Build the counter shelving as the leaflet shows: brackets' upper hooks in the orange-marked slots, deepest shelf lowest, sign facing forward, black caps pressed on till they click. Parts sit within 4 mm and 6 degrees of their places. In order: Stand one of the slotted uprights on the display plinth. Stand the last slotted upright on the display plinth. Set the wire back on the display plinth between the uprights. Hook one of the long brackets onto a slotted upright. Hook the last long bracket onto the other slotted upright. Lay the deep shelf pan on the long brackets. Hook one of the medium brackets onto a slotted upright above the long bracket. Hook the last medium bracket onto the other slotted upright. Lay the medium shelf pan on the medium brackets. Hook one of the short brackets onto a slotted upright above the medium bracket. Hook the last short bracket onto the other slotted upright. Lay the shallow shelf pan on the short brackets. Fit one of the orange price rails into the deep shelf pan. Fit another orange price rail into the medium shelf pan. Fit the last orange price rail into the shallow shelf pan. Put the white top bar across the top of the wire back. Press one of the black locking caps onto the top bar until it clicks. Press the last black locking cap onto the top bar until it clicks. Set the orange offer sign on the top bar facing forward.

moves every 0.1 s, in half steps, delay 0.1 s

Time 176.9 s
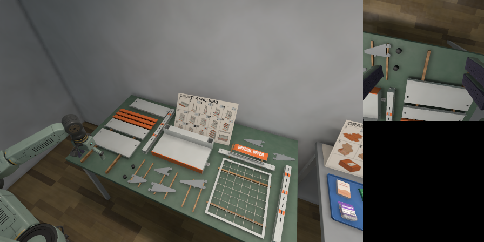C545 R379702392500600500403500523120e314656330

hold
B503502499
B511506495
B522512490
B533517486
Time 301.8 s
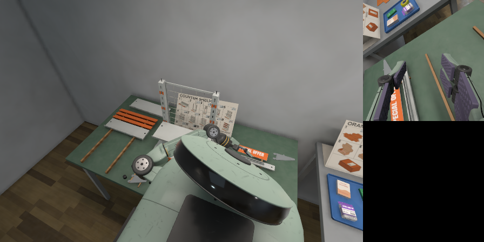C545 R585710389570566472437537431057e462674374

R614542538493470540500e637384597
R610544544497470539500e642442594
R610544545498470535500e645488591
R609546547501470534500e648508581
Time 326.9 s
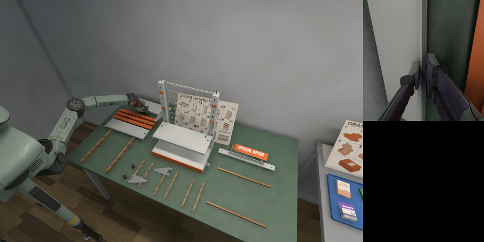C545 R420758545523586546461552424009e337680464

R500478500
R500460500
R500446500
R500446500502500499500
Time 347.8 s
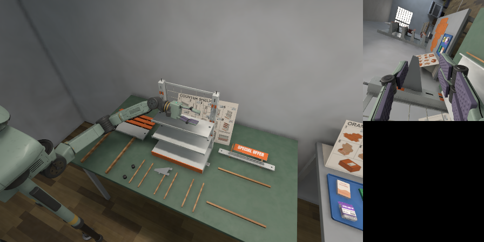C545 R512670425589511456477595478050e376703454

R421552440559518512500
R415564441564520518500
R414570445565522520500
R414580451564524524500
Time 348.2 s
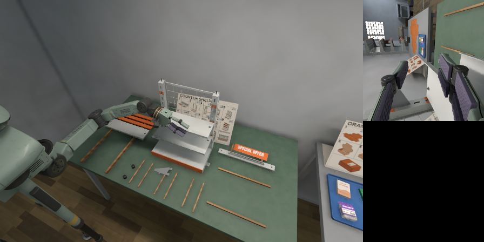C545 R495682413581540457468591524050e365694460

R418588460561526528500
R425598473556528530500
R426606481555532532500
R430612489551536533500
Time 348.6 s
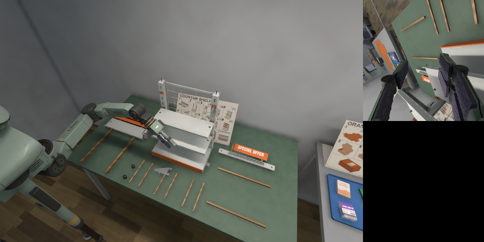C545 R478702407562571466461565565050e360685461

R434612492548540534500
R438614493546542536500
R443610496542542535500
R448604500538542534500
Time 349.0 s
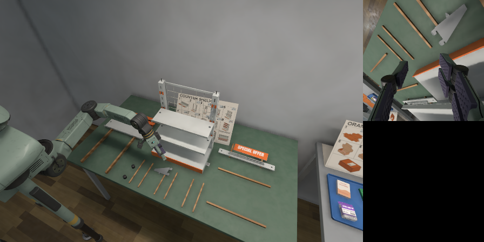C545 R465726406535592479473531591051e364681459

R454590502531538530500
R463572500525532524500
R471558500519524520500
R479542500515518515500
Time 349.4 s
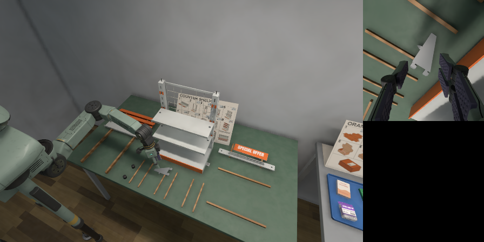C545 R457742406514599492492509599050e370680457

R485532502511514511500
R491518502507508506500
hold
R500500500
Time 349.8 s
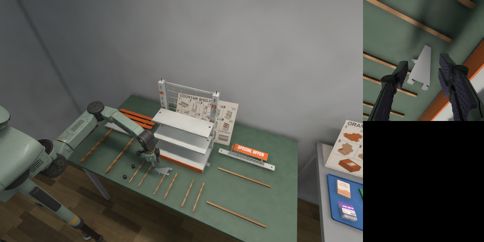C545 R455747406509600496498504600051e373680456

hold
R501504498
R502520499
R502538499
R502548501
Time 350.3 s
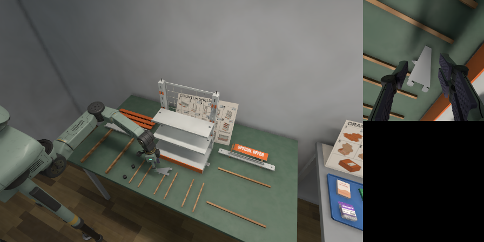C545 R455750406509600496498504600050e373682456

R502544501
R500536500
R500528500
R500516500
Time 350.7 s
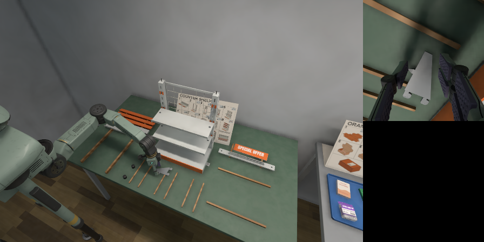C545 R455758406509600496498504600051e374686456

hold
hold
R500502500498500499465
hold
hold
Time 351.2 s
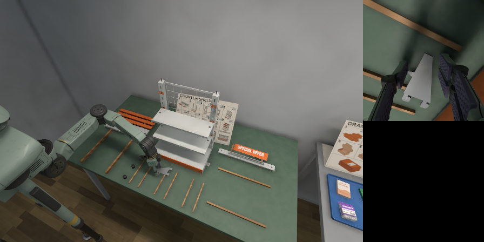C545 R455759406509600496498504600047e374686456

hold
hold
hold
hold
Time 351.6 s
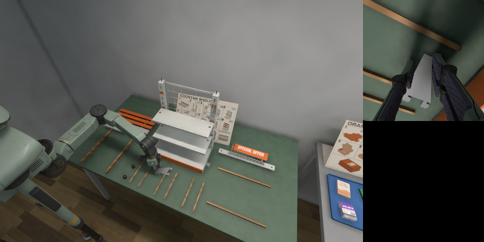C545 R455759406509600496498504600028e374686456

hold
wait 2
R501500498
R501488498
R500474500
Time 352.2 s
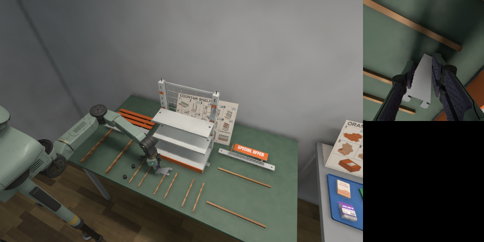C545 R455758406509599496498505600027e374686456

R499456502
R500448500
R502452501
R500468500
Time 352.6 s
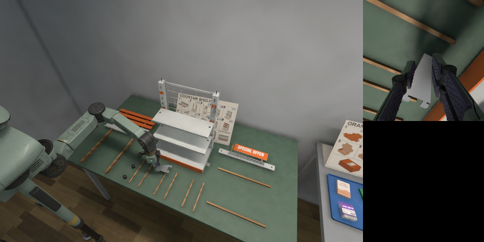C545 R455749406509599496498505600027e373681456

R500484500
R500494500
hold
hold
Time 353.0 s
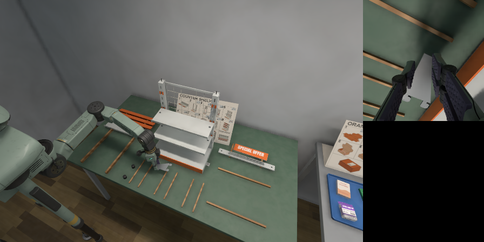C545 R455747406509599496498505600027e373680456

R496484501495494495500
R494464500489488489500
R489438503482480484500
R485422502474472480500
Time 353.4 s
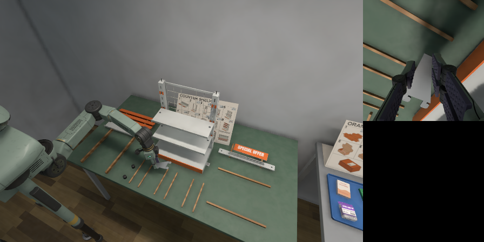C545 R454739406517598490490512599027e366679459

R482402503465466476500
R481386507460460472500
R484378512455458469500
R487380515453458468500
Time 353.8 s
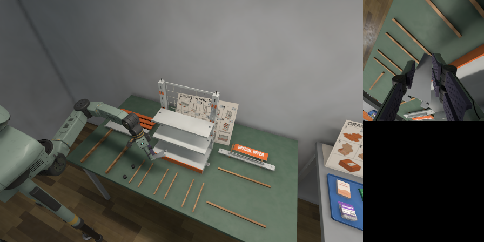C545 R450717407541587472469542586027e346682463

R492386521450460469500
R496390528446460470500
R501398540443464474500
R504404553441466475500
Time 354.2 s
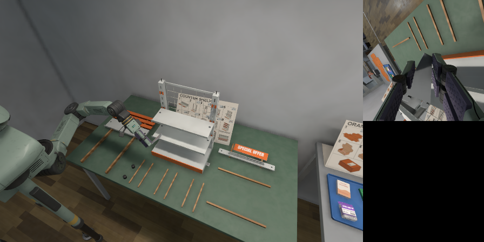C545 R449693413566563459461576553027e330691464

R506416566438470476500
R505420578436472478500
R506424589435476480500
R505428593437478480500
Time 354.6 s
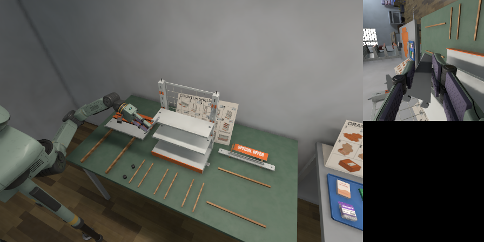C545 R450676429583531453468594506027e323706462

R506434591440480483500
R505442585446482485500
R510458576458488488500
R513474566474492490500
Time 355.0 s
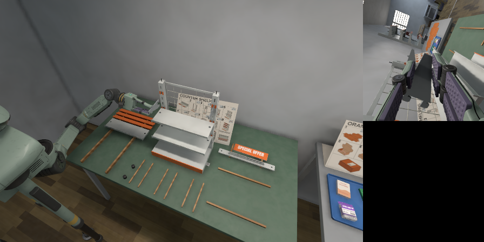C545 R451664447590504456479592466027e324715460

R516488554487496496500
R515494542
R511500522500498500500
hold
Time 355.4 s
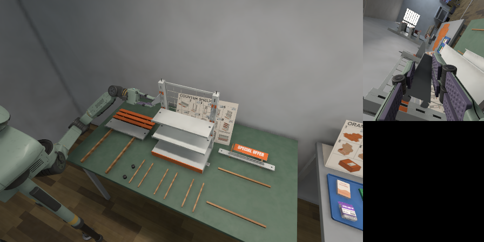C545 R454663456591500458481590460027e328715461

hold
hold
R499498502498500499500
R498498506496500501500
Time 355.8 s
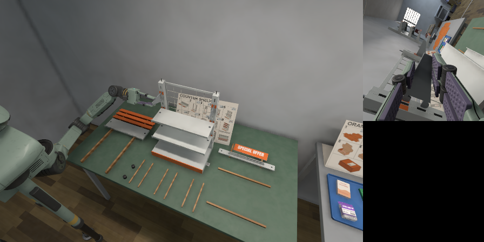C545 R454662456591500459482590460027e328715461

R502498509
R505500512
R507500512
R504500514
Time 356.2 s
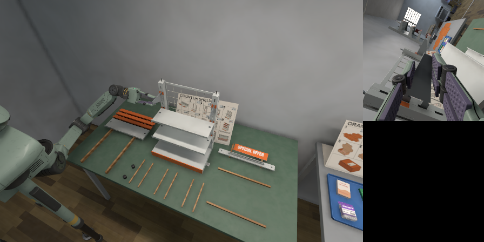C545 R455662458591500458481589459027e329715461

R502498509
hold
R502500501
hold
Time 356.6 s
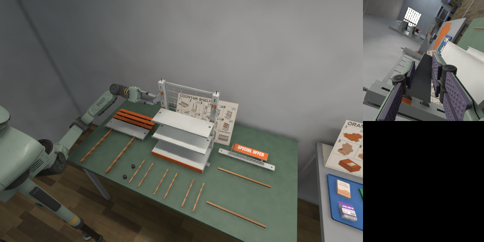C545 R455662459591500458481589459027e330715461

hold
hold
R504500514
R510500524
R509502519
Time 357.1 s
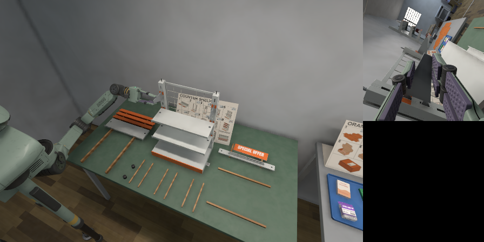C545 R456662461591500459481589459027e332714461

R504504507
R501510504
R501514502
R499514502
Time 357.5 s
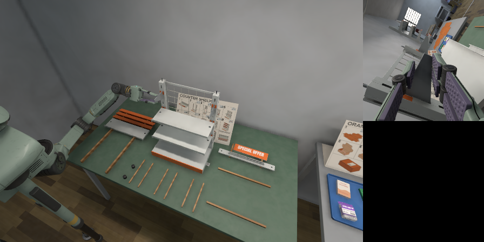C545 R457663462591500458481589459027e332715461

R500514500502498499500
hold
hold
R499502502
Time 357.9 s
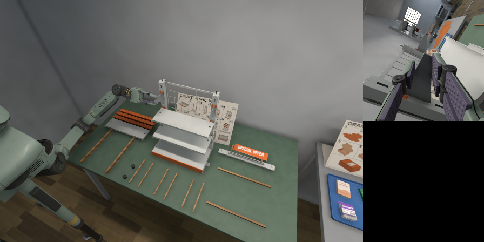C545 R457665462591499459482590460027e331717460

hold
hold
R499500498
R498500491499500502511
hold
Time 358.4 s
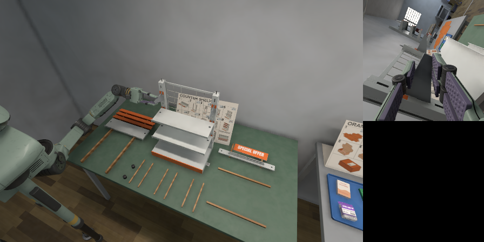C545 R457665461591500459482590460029e331717460

hold
hold
R496500501
R477500506
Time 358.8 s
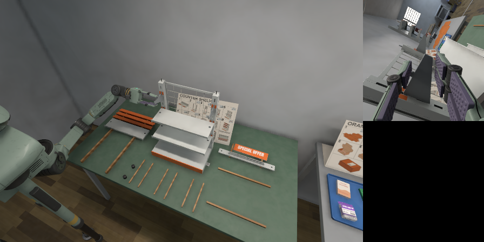C545 R456665461591500459481590460038e331717460

R459500511
R454500516
R462500516
R478500511
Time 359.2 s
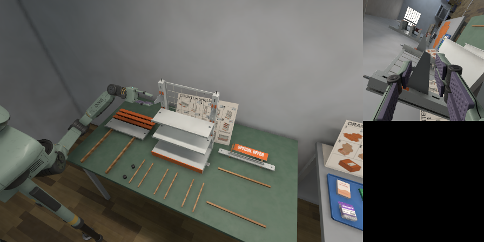C545 R448665464591500459482590459038e325719459

hold
hold
R486516504496498507480
R471534508493498517500
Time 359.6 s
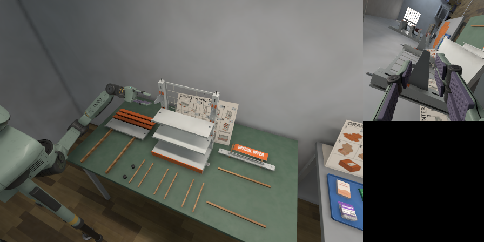C545 R446666464591501459480589459037e324719459

R454552516490496528500
R443566519488494536500
R429582524484492543500
R423588524483492547500e423468485
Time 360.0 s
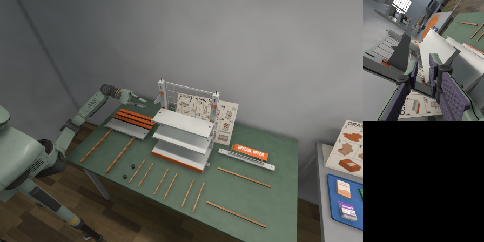C545 R435680468590519462462578450018e311716457

R418594527483490551500
R418592527483488551500
R420592525484486550500
R420594525486484550500
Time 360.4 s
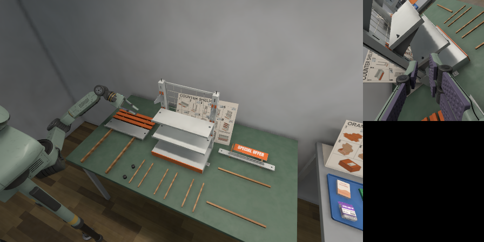C545 R418699474582546466444553437018e297710453

R416594526488480551500
R418590527488478549500
R416592526490474549500
R418592527491474547500
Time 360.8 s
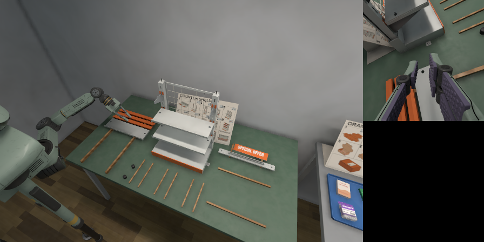C545 R400719479567569473441526423018e287702449

R420588525494472544500
R422586526494474542500
R431574522495476538500
R447558518498480531500
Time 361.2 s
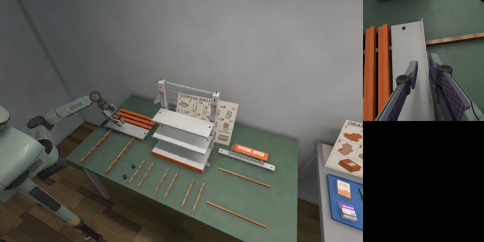C545 R384737485548585480452507413018e281697445

R459544511497486524500
R473530507498490516500
R486516504
R495504503501498502500
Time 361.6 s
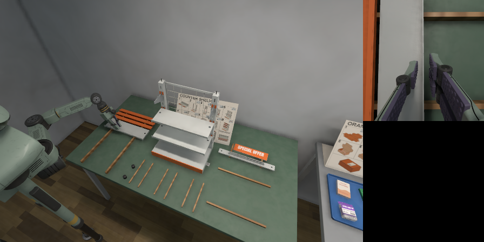C545 R378744487539590482459500409018e280694445

hold
hold
R509518496
R516534494
